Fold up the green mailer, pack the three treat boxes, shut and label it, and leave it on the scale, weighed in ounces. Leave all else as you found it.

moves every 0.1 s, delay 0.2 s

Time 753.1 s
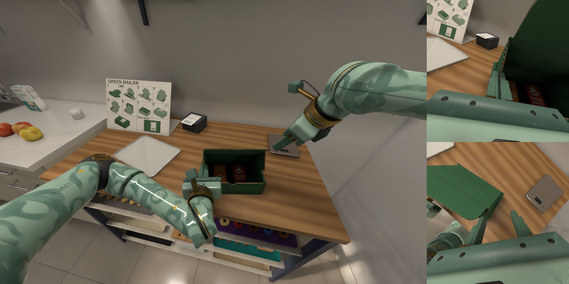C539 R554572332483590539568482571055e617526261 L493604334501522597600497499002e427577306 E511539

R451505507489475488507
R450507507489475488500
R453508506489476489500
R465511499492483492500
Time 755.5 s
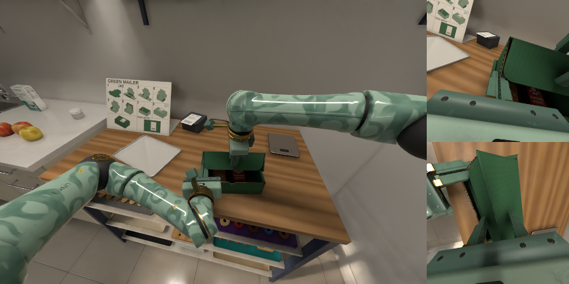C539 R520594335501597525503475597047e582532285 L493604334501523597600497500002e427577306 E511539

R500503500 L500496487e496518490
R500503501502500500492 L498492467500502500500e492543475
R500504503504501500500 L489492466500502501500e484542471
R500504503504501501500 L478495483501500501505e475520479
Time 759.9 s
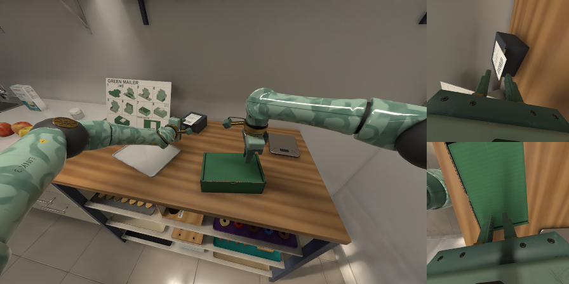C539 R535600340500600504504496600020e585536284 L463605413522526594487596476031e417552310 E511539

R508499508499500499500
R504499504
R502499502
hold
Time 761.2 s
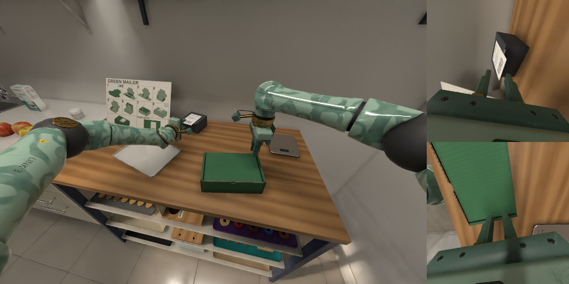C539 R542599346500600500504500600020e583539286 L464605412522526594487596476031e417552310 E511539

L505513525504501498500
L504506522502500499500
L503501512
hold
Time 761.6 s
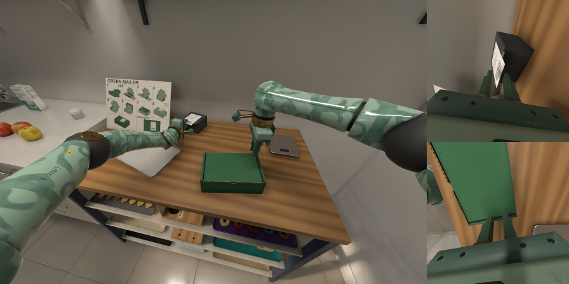C539 R542599346500600500504500600020e583539285 L465609421523520595490598482024e425562310 E511539

hold
L500499499500500500476
hold
hold
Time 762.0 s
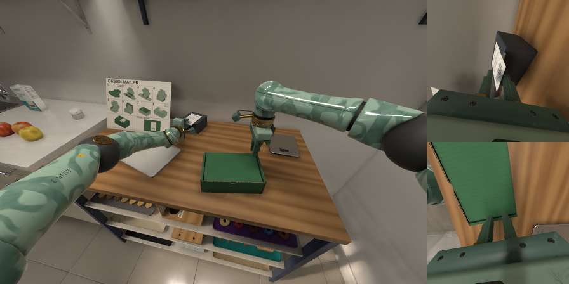C539 R542599346500600500504500600020e583539286 L466609423523520595490598482024e430566311 E511539

hold
hold
hold
R501499502500501500500 L496496492
R501499503 L491490484
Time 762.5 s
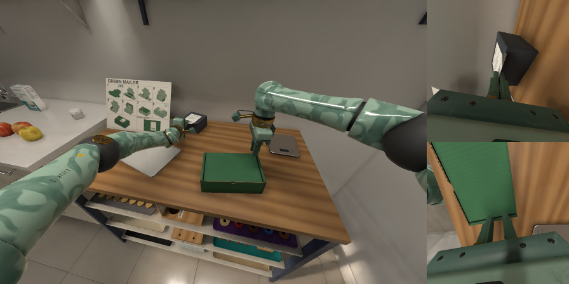C539 R542599346500600500504500600020e583539286 L466609424523520595490598482000e430565311 E511539

R500499501 L486483477e463474496
L486478473500499500500
L484472471500497500500
L484468470500495500500
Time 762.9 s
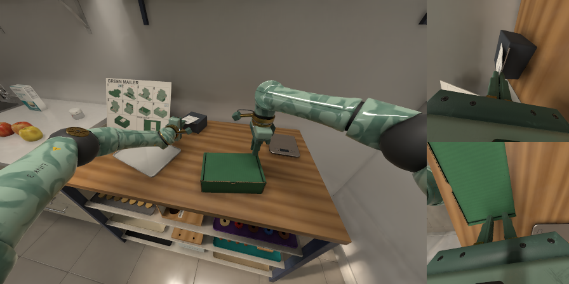C539 R542599347500600500505500600020e582539286 L462604416523520595490598482000e420559310 E511539

L489469468500493500500e472474488
L498474466500491500500e482479491
L513485465500492500500e494490497
L526494464500494500500e504500502
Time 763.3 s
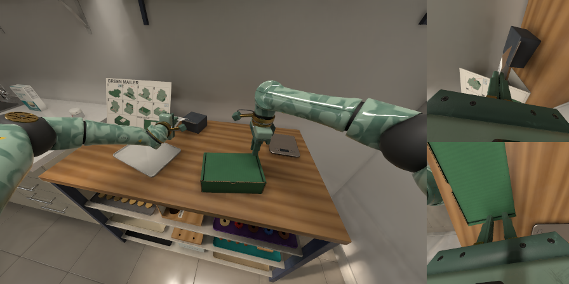C539 R542599347500600500505500600020e582539286 L457592403514520597492598481000e405547305 E511539

L534499464501494501500e513506507
L537501463501494500500e520510510
L539503462500494500500e523513511
L539502462500494500500e527517511
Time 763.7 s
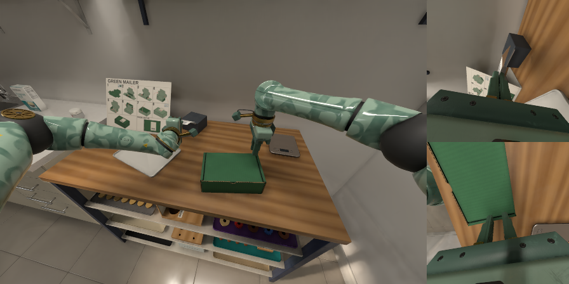C539 R542599347500600500505500600020e582539286 L468590387505520598493598480000e405545306 E511539

L538502462501495500500e532519511
L538502463501495500500
L538502462500494500500
L539502462500494500500
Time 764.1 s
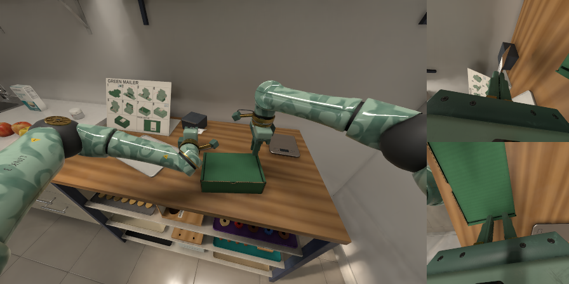C539 R542599347500600500505500600020e582539286 L481591372498520598495598480000e416552310 E511539

L538502462501494500500e542537499
L538502462501494500500e544541493
L538502462501495500500e545547486
L538503462501495500500e546554476
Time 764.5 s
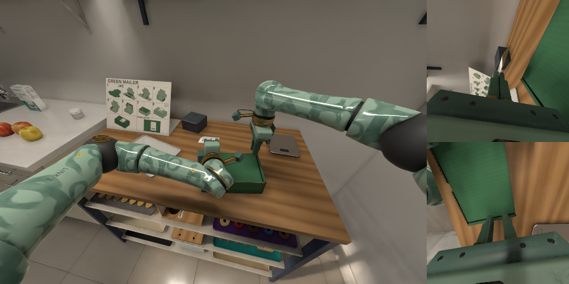C539 R542599347500600500505500600020e582539286 L497592356490520597497598479000e433566311 E511539

L534502466501495500500e543554468
L527502471500496500500e537543467
L518501479500497500500e526527475
L511501487501498500500e516515484
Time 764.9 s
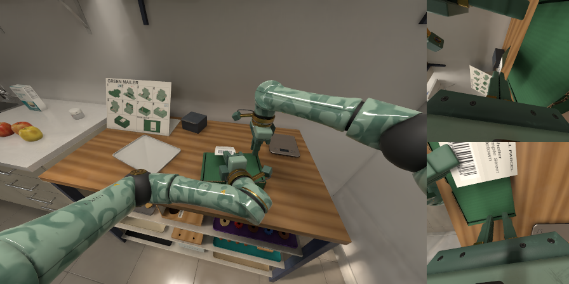C539 R542599347500600500505500600020e582539286 L513593341483520596498598479000e452587301 E511539

L506500494e508508491
L503500497
hold
hold
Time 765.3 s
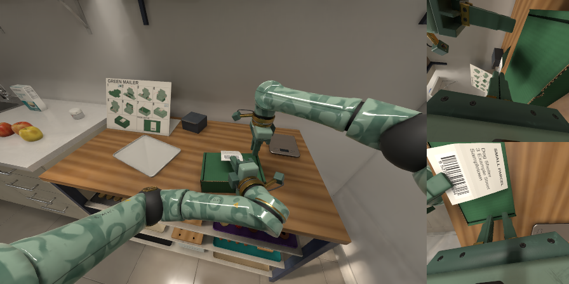C539 R542599347500600500505500600020e582539286 L519594334480520596499598479000e459596293 E511539

L500499499
hold
L500501499
L500509497499500500500
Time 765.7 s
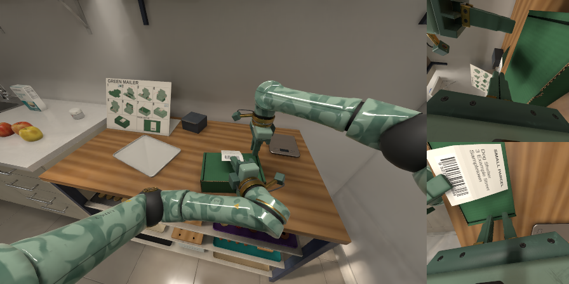C539 R542599347500600500505500600020e582539286 L519594334480520596499598480000e460596293 E511539

R496500500 L500518496498500500500e499509492
R476505500 L500521495497500500500e499511490
R456511499 L500519495496500500500e499511490
R451519499 L499517496496500500500e499510491
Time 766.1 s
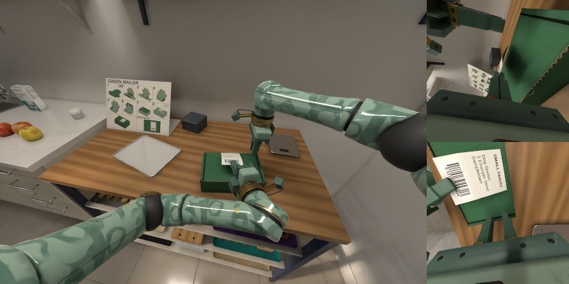C539 R541599347500600500505500600020e581539286 L519599333480522595499597477000e459598291 E511539

R458524500 L499515496497500500500e499509491
R476524500 Le500506493
R492520500 L500500499500500500514
R499512500
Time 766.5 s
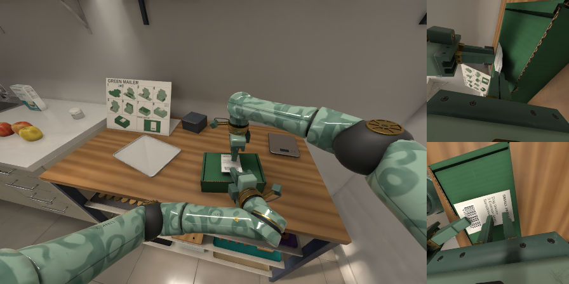C539 R522608347500600500504500600020e567544289 L519606331479526594499596473000e459602287 E511539

hold
hold
L499500499499501500500
L492497490497505498500e485509495
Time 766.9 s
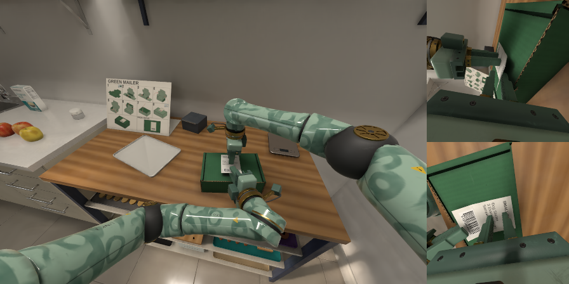C539 R521611348501600501505499600020e564547290 L519606332479526594499596473014e459603287 E511539

L481495483495511496497e468514493
L467494489494517494500e440501508
R500503499 L455494499495521492496e415476525
R500495499 L450494503495524491500
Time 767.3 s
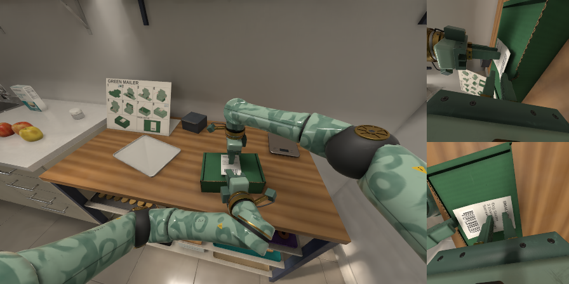C539 R521611348500600501505499600020e564546290 L513605327492532594499595468011e452606285 E511539

R500486499 L450494503495523491500
R501486500 L455492503493516489500
R501493496 L463490505490507487500
R500497481 L474490508487495484500e466472491
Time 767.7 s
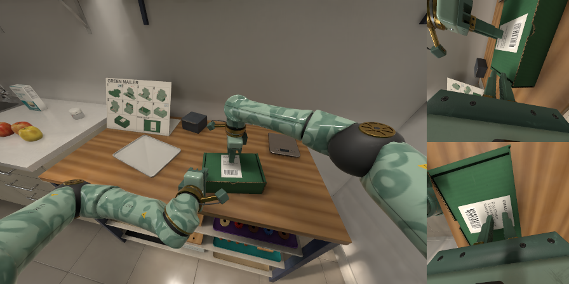C539 R521608347500600501505499600020e565545289 L493602328527537589500592461009e412589294 E511539

R500498466 L482492511484483482503e492490499
R501503464 L487492511482478481503e504499504
R500509470 L488492511481477481496
R499513484 L490494511481477482500
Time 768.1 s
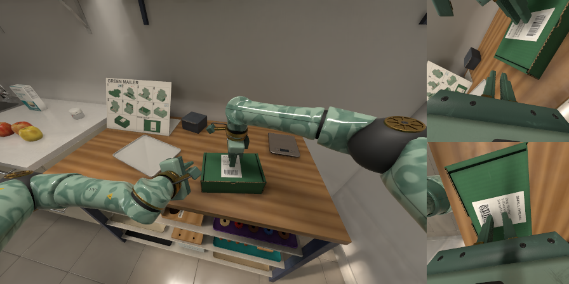C539 R521607338500600501505499600020e572542289 L482598332527548583527579445012e395576292 E511539

R500514495 L493495511481477482500
R501509499 L497496508482477482500
R501501499 L499497506482477481495
R503488499499502500500e502489499 L501499505481477481500e509492510
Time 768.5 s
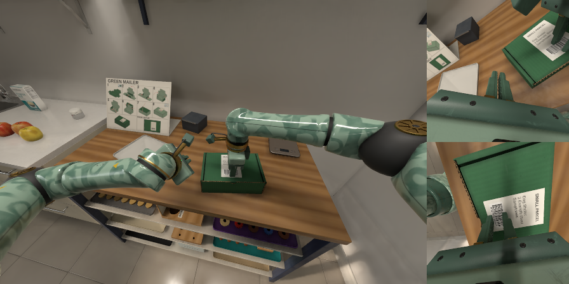C539 R520612333500600501505499600020e577543288 L478596336516565574565549442004e399576294 E511539

R507474500500505502494e508480497 L503499504481477481500
R519471502502517505500 L505499503482477482500
R531476504503528509496 L505499503482477482500
R535481506503532510500 L506499503482479482500
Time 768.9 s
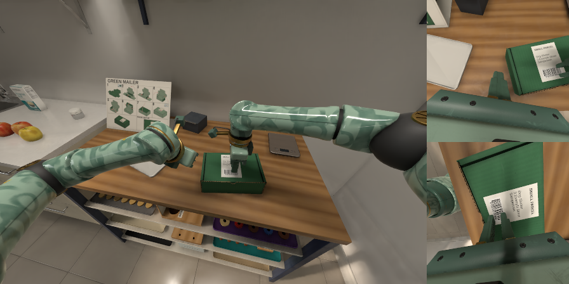C539 R523605333498600502511499599014e578539287 L479595338514580558591512461000e403574298 E511539

R532483506502529509500 L506499503484481484500
R520489503501519506500 L503499501490488490500
R509494501501509503500 L501499500496494495500
R503498500500503501500 L500500500499498498500
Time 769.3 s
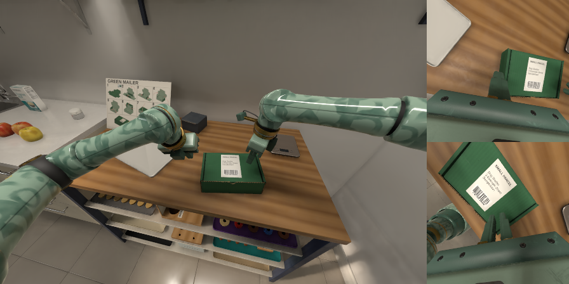C539 R537597335487599510553498585010e594533280 L481595340520589541598482491000e404571300 E511539

R502499500500501500500 L500500500499499499500
hold
hold
hold
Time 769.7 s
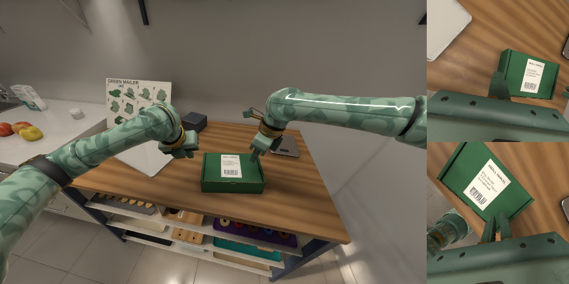C539 R538597335486598511557499582010e597533278 L482595340521589539598479495000e405571300 E511539

hold
B502494500
B506483500
B511472501
B515462500
B518453500
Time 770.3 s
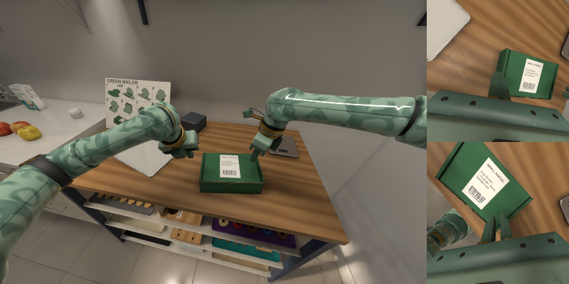C539 R539596335487598511557498582010e599533279 L482595340522589540598479495000e406571301 E511539

B520446501
B522442501
B523440501
B522442500
